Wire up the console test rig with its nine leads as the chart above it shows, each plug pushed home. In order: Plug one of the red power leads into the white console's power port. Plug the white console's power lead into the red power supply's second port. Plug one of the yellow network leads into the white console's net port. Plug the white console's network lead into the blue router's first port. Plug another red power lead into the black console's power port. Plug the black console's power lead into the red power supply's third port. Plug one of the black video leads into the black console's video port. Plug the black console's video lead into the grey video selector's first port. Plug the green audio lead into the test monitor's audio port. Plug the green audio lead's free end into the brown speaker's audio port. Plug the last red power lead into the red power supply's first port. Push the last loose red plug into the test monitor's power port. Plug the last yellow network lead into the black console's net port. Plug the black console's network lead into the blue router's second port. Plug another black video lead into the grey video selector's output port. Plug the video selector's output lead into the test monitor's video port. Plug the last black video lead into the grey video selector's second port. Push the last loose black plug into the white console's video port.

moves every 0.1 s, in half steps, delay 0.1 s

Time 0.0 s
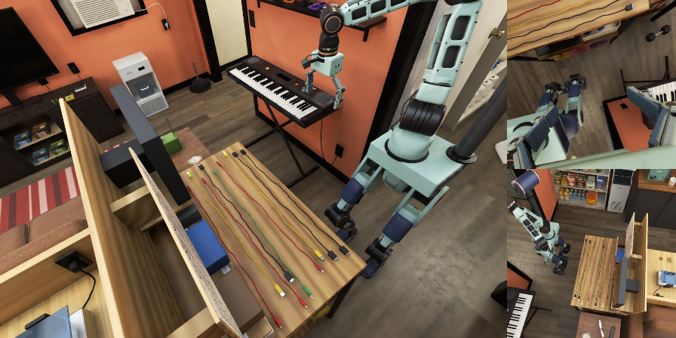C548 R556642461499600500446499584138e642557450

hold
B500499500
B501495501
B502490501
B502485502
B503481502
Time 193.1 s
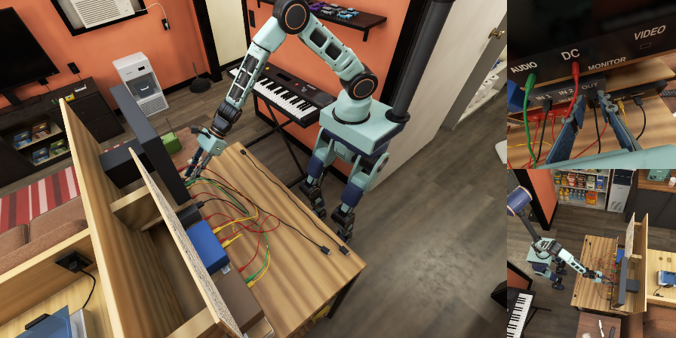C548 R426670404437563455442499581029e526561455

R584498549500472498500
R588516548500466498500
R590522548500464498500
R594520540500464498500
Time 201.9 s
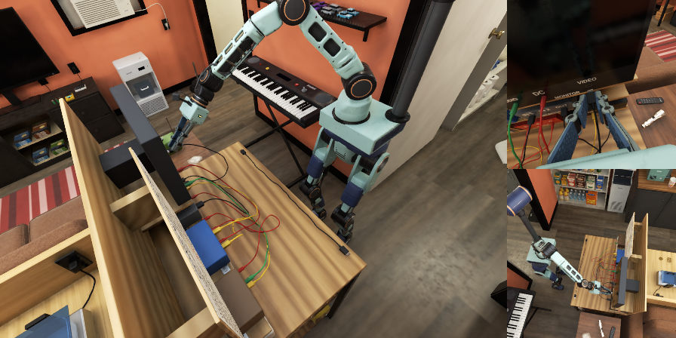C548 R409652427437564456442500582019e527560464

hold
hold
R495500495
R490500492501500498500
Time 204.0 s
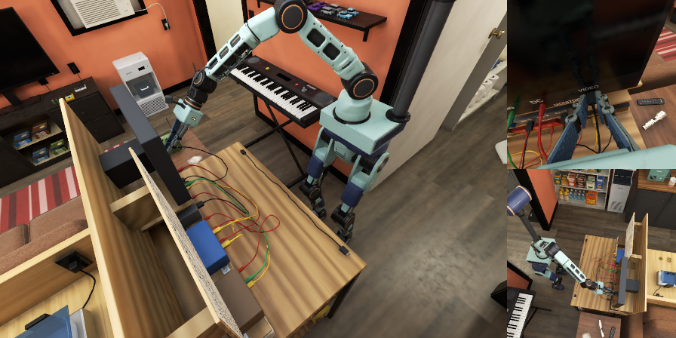C548 R405652423438566457443500582019e524563459

R495500495
R500500498
R502500500499500502500
R502500501
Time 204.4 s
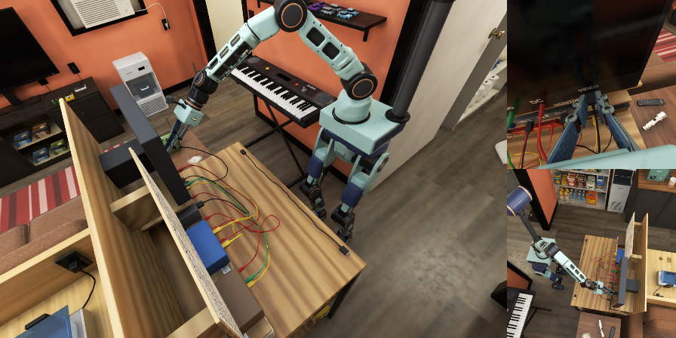C548 R405653423437565457443499582019e524562460

hold
hold
R502500500500500500510
hold
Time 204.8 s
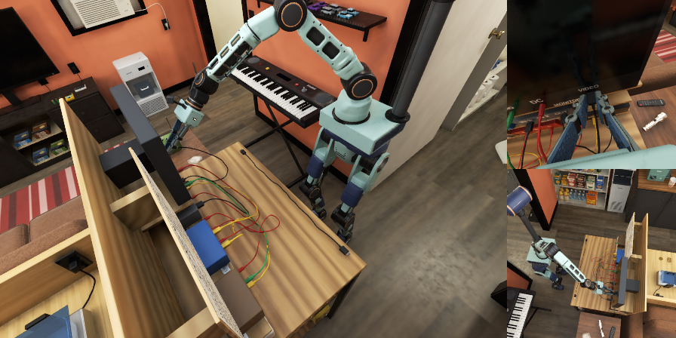C548 R405653423437564457443499582019e524562460

hold
hold
R508490506
R520474514
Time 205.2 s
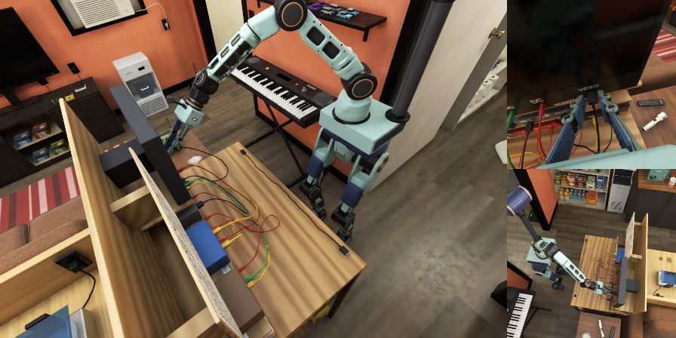C548 R406652423437564457443499582029e524562460

R539462525500504500500
R557462537500512500500e560452516
R566478541500522500500
R566500541500530500500
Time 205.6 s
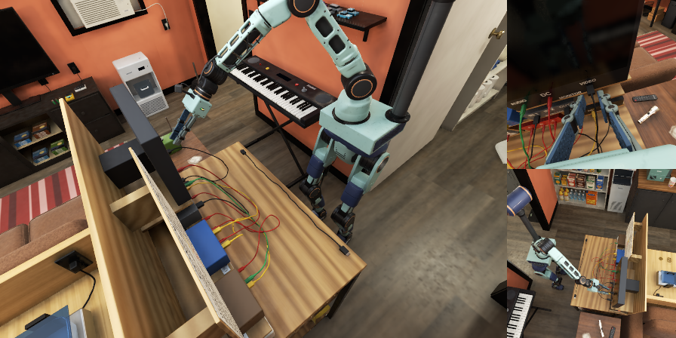C548 R415645430434564461449499586029e533555463

R558516535500530498500
R548524529501526498500e534480477
R543524524501524498500e529484450
R543526522501526498500
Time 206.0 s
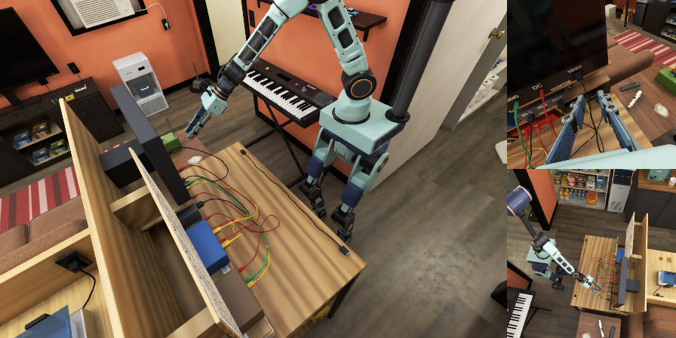C548 R427648438427564476468500595029e544547463

R542528529500528498500
R543530531500530500500
R544536535502534500500e515504426
R544542536502536500500e509512421
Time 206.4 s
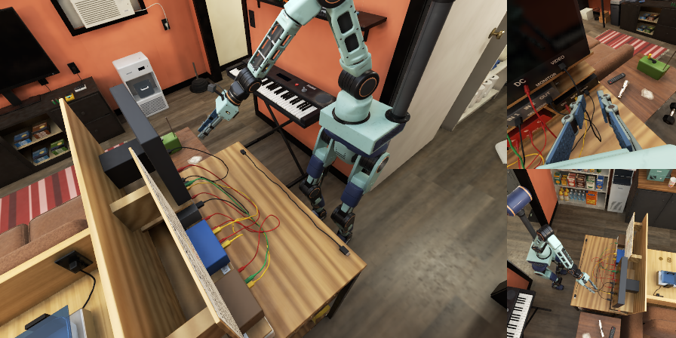C548 R436654444424564491489500599029e550546449

R543546539500536500500e503520413
R542548535500538500500e500530407
R540552536502538500500e497540406
R538554536502538500500e493550405
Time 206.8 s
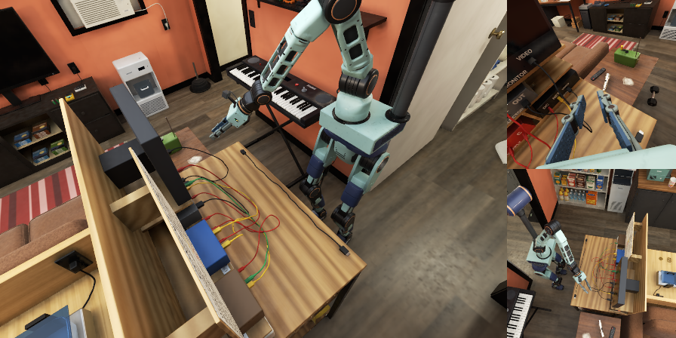C548 R446664452424564512516501599029e551550432

R537556534502538500500e491558405
R537558532500536500500e490564408
R537562534500536500500e490574410
R537564534502536500500e490582416
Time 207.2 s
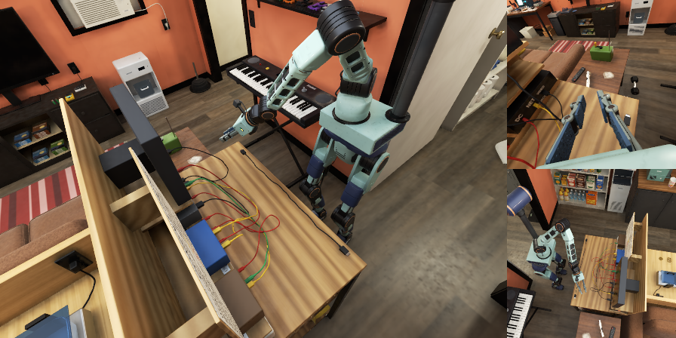C548 R454677460431565532542500591029e550561412

R537568532502536500500e492592418
R536572530500536500500
R534576529500536500500
R534576529500536500500
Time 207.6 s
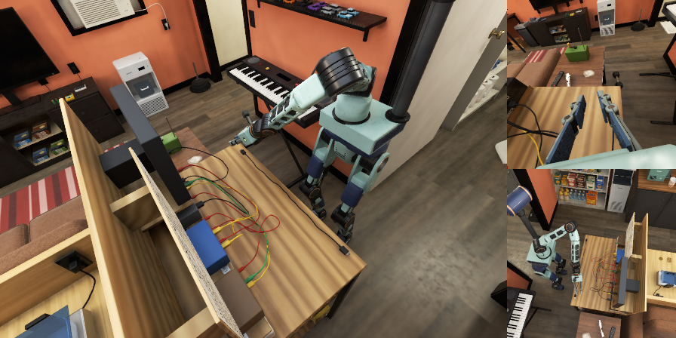C548 R462692468442564550565500576029e548580395

R529566524500530500500
R523552519500524500500
R516540515500516500500
R511526510500510500500
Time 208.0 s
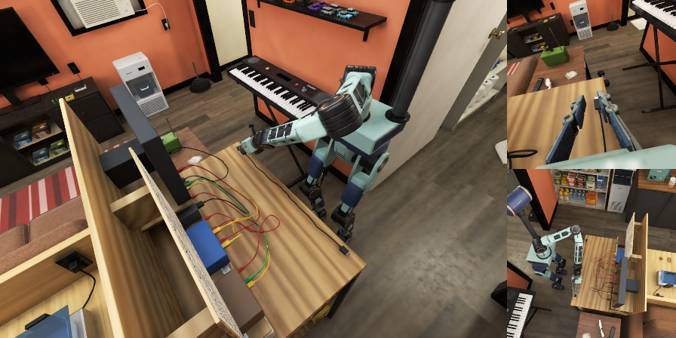C548 R467706473454564561580500560029e549604383

R505512505500506500500
hold
hold
R498514500500498498500
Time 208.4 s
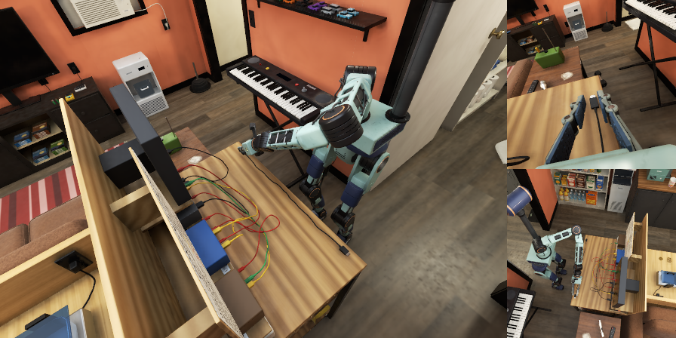C548 R468708473456564563582500557029e550611381

R499526502
R499530502
R500528500
R500522500
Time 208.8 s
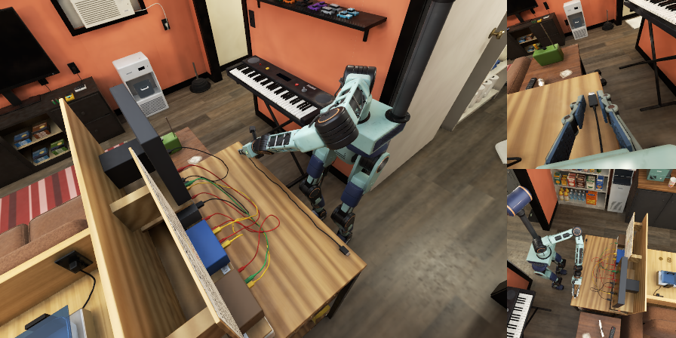C548 R468714474456564562582500558029e548613382

R500514500500498500500
R500508498
hold
hold
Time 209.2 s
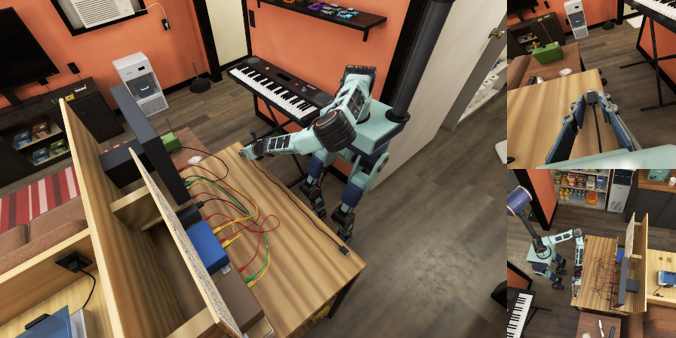C548 R468717474455564562581500559029e547615382

R500500500500500500471
hold
hold
hold
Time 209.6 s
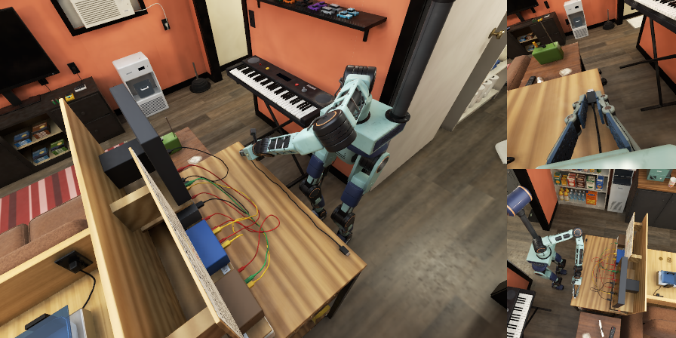C548 R468717474455564562581500559020e547616382

hold
hold
hold
hold
R503476495500496500500
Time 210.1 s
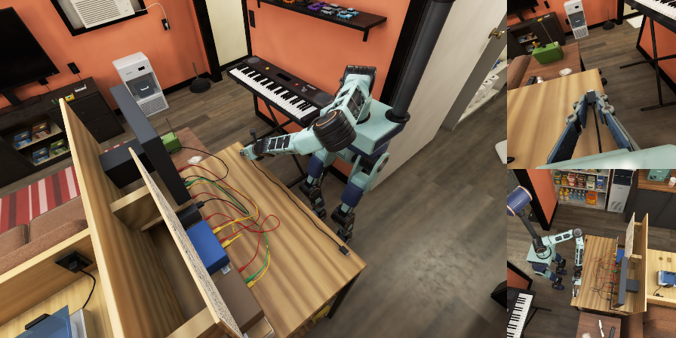C548 R468717474455564562581500559019e547615382

R504448491500490500500
R505424488498482500500
R503414489500472500500
R499416488500468498500
